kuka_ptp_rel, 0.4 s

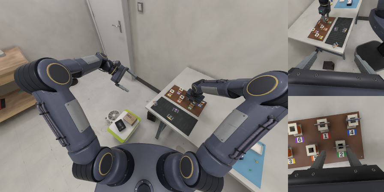R joints 10 31 0 101 -48 39 66, 507 -340 66, 20 -20 -96, -66 -75 2, 59. L joints -1 31 -8 81 32 78 50, 509 125 233, -8 -74 -67, -91 33 -26, 110. Torso joints 482. Camera 48 4 689, 61 4 -79, 7 -100 0

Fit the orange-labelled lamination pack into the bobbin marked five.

R: PTP_REL {A1 -18.31, A2 6.44, A3 -3.75, A4 0.21, A5 -5.75, A6 9.02, A7 30.37}
L: PTP_REL {A1 7.43, A2 -1.55, A3 -2.04, A4 -2.40, A5 -1.52, A6 7.49, A7 -6.12}
SET_torso({t1 -1.1})
